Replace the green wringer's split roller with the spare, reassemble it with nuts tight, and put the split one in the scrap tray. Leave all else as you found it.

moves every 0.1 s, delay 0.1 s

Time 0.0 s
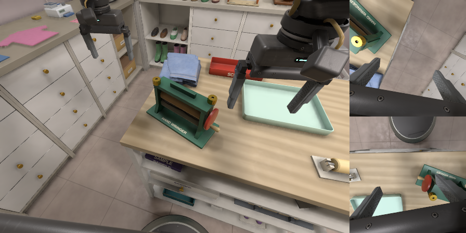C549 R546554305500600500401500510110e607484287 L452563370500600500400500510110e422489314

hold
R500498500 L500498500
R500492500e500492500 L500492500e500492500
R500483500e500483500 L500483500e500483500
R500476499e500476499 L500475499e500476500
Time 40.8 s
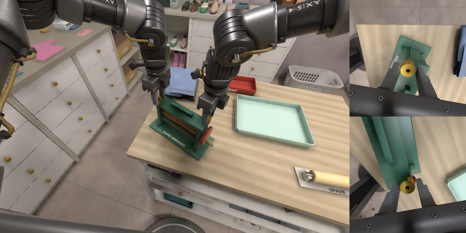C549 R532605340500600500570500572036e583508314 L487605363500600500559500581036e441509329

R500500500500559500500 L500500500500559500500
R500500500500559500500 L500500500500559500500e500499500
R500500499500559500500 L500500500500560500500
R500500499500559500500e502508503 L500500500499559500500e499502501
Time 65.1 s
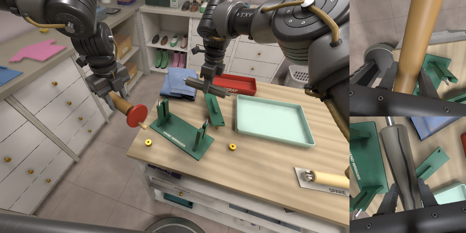C549 R539605381500600500550500587040e560522320 L455592344500600500562500578040e402503317

R502501501
hold
hold
hold
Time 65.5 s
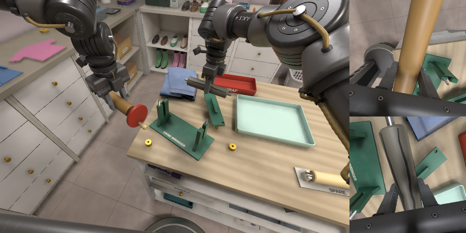C549 R540606382500600500550500586040e559525321 L455592345500600500562500578040e402503317

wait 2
R502499499 B500500501
R502499498 L499498498 B500500503
R502498497 L498498498501499500500 B501500505
R503498497 L496498498 B501500507
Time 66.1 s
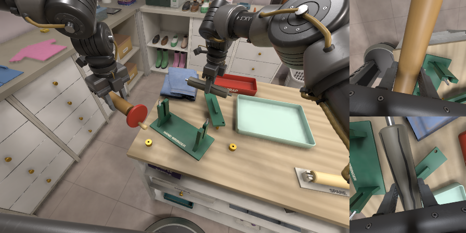C549 R540606382500600500550500586040e560525321 L454592344500600500562500578040e402503317

R505498497500501500500 L495498498500499500500 B502500509
R507499496 L495499497 B502500511
R509498495500502500500 L496498497500499500500 B502500513
R511498494500502500500 L497498498 B502500514
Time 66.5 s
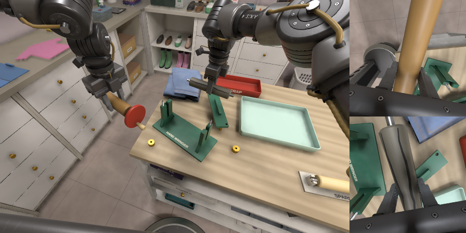C549 R543606381500600500551500586040e564523321 L452592343500600500561500579040e400504316

R513498492500503500500 L497498498500499500500 B503500516
R515498491500503500500 L497498497500499500500 B503500517
R517499492500503500500 L497498498 B503500519
R519498491500503500500 L497498498500499500500 B503500520
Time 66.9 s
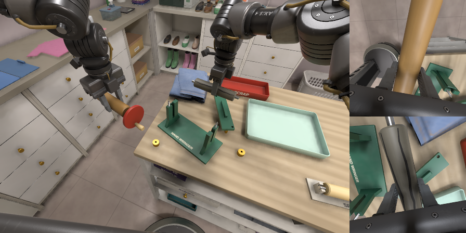C549 R548606378500600500554500584040e571522320 L451592343500600500560500580040e400504316

R520498489500503500500 L497498498 B504500522
R521498488500504500500 L497498498 B504500522
R522499487500504500500 L498498498 B504500523
R523499486500505500500 L498498498500499500500 B504500524
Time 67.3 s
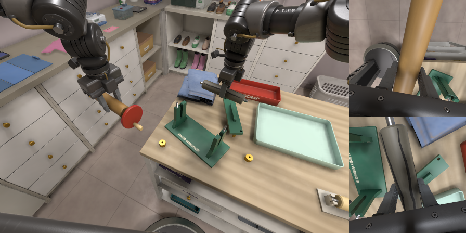C549 R556606374500600500559500581040e581519318 L450592343500600500560500580040e399504316

R524498486500505500500 L498498498 B504500525
R525498485500505500500 B504500525
R525498484500505501500 B504500526
R525498483500505500500 L499498499 B504500526
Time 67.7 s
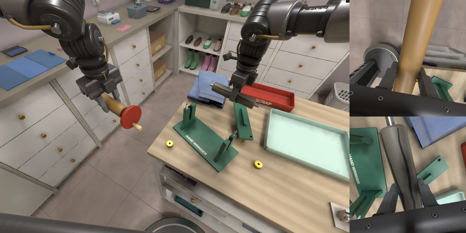C549 R566606368500600500564500577040e593518315 L449592342500600500559500581040e398504316

R525498483500505500500 B504500525
R526498482500505500500 B504500525
R526498482500505500500 B504500525
R525499481500505500500 L501498499 B504500525
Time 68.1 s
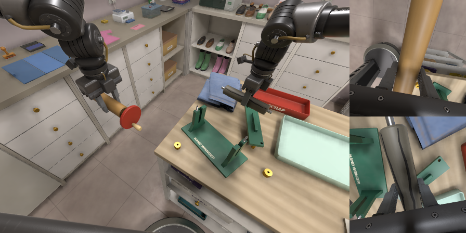C549 R578606361500600500570500571040e607516310 L449592342500600500559500581040e397504315

R523499482500505500500 B504500524
R523498482500505500500 L502499500 B504500522
R523498481500505500500 B504500522
R521498482500504500500 L502498500 B504500521
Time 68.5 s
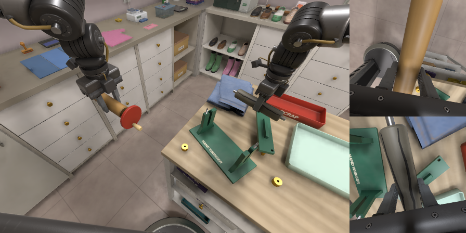C549 R586606355500600500574500567040e616516304 L450592343501600500559500581040e398504315

R520499482499504500500 L502498500 B503500520
R519498483499504500500 L502498500501501501500 B503500518
R518499483500504500500 L503498500 B503500516
R516498485501504500500 L504498500500501500500 B503500515
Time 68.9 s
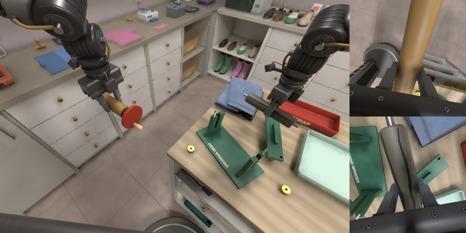C549 R594606348500600499578500563040e624516298 L450592343500600500560500580040e399504316

R515499486500504500500 L504498501 B502500513
R513498487500503500500 L503498500500501500500 B501500512
R511498488500502500500 L503498500 B501500510
R510498489500502500500 L503498500 B501500508
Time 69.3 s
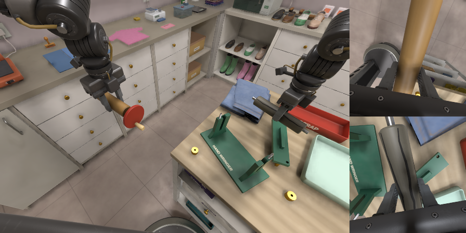C549 R600606342500600500581500559040e631517293 L452592343500600500560500580040e400504316

R509499491500502500500 L504498501500501500500 B501500505
R508499493500502500500 L504499502 B501500504
R506499494 L504499501500501500500
R504499496500501500500 L504499501
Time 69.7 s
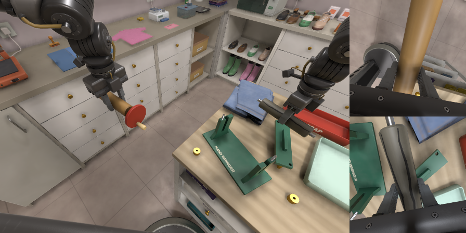C549 R603606339500600500583500556040e634517290 L453592344500600500561500579040e401504317

R502498496 L503498500500501500500
R502498497 L502498500
L501498499
hold
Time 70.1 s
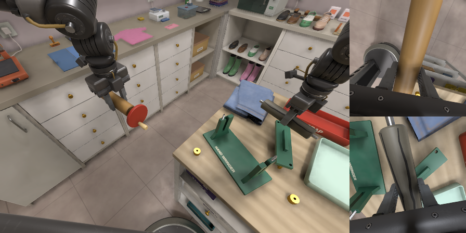C549 R605606338500600500583500556040e635517289 L455592345500600500562500578040e402504318

R499498500
hold
hold
hold
R507500502
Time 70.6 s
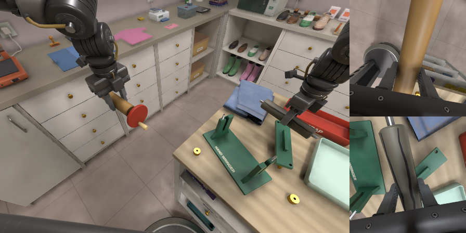C549 R604606338500600500583500556040e635517289 L455592344500600500562500578040e402504318

R516502506501499500500
R530506512502498498500
R541509517504496497500
R550512520505495495500
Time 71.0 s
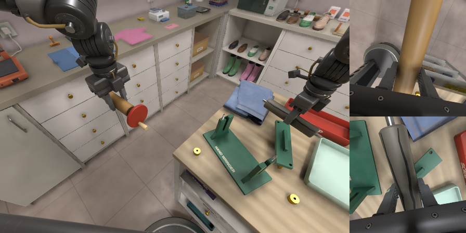C549 R611607341501600501582499557040e636519288 L455592344500600500562500578040e402504318

R553512522506494495500
R555512523506494494500
R554511523506493494500e506518501
R553512522506493494500e506522502
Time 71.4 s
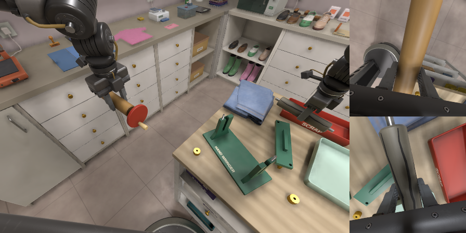C549 R631613350507599508577490563040e639523288 L455592344500600500562500578040e402504318

R553514522506494494500e504523504
R554516522506494494500e502525506
R552517522505494493500e498525509
R550517521505494494500e495526512
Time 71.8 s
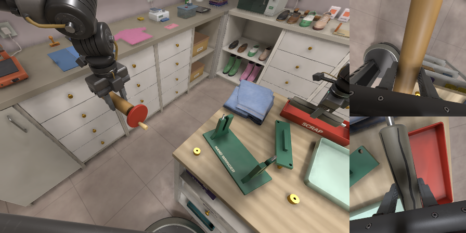C549 R653619359514598516570479569040e640533289 L455592344500600500562500578040e402504318

R546517520504495494500e490526516
R534513514503497496500
R522508509
R510502505
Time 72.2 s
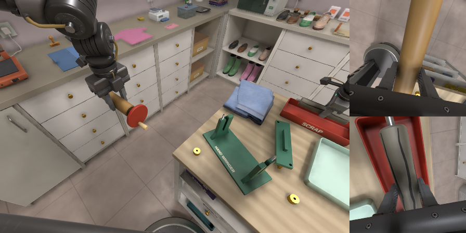C549 R671626366519596522563471572040e636543295 L455592344500600500562500578040e402504317

hold
hold
hold
hold
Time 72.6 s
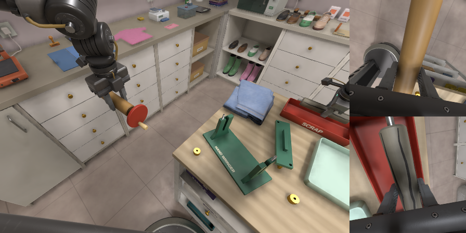C549 R674627368520595522563470572040e635545298 L455592344500600500562500578040e402504318

R500504499
R499511498
R499522497
R499527498
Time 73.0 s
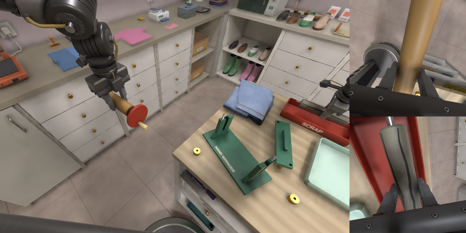C549 R674630368520595522563470572040e635546298 L455592344500600500562500578040e402504318

R499526498
R499518500
R500509499
R500503499
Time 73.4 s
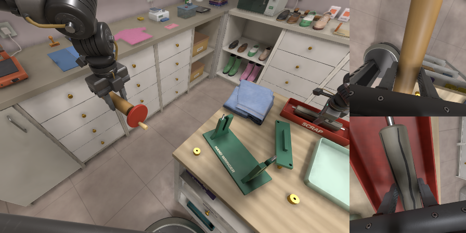C549 R673640367520596522563470572040e634553298 L455592344500600500562500578040e402504317

R500499499
hold
hold
R500500500500500500510
hold
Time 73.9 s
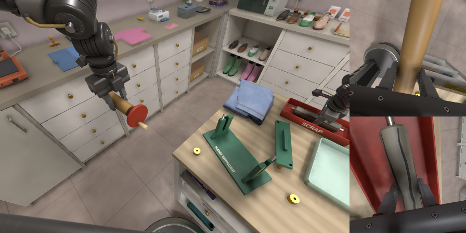C549 R674641367520595522563470572040e634554298 L455592344500600500562500578040e402504317

R499499499
hold
R499496498
R498490497
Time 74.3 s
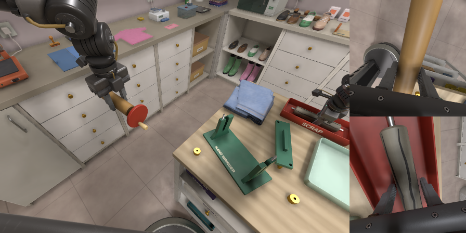C549 R674641367520595522563470572050e634554299 L455592344500600500562500578040e402504318

R497478496500500500512
R497464495
R496458491
R496464484499499501500
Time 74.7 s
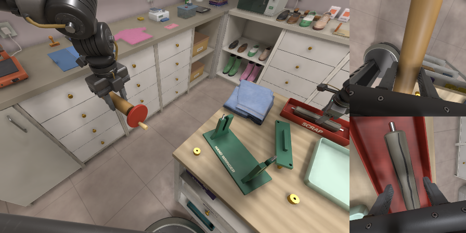C549 R672630366520595522563470572062e637547295 L455592344500600500562500578040e402504318

R494477473498496501500
R492489460497493501500
R490498449496492502500
R489502444496491502500
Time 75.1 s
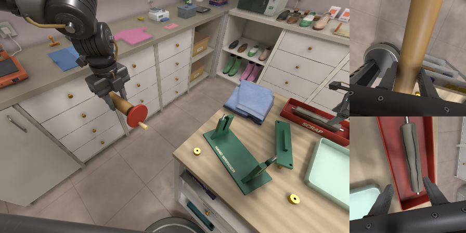C549 R670622353518596521558473577062e646538283 L455592344500600500562500578040e402504317

R488503443495490502500
R487503443495489502500
R487503443495489503500
R488504442496490503500
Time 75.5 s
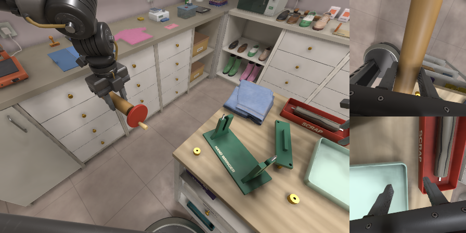C549 R665623331513598518547478585062e656538263 L455592344500600500562500578040e402504318

R488504442496490503500
R488503443496490502500
R490502452496491502500
R493502466497494502500
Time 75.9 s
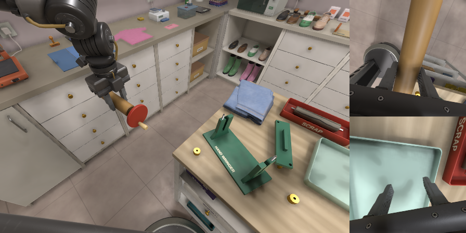C549 R660624308508599514535484592062e662544243 L455592344500600500562500578040e402504318

R496502479498496501500
R496501484498497501500
R497501484499497501500
R496501484499497501500
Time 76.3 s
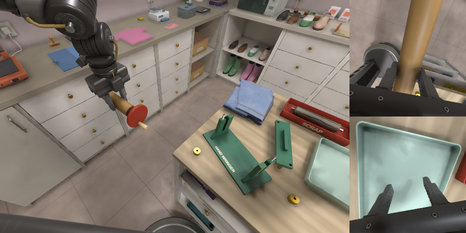C549 R658625298505599512529487595062e663548231 L455592344500600500562500578040e402504317

R496502483499497501500
R496501484499498501500
R497500485499498501500e500504488
R498500486e499498488 Le500498499
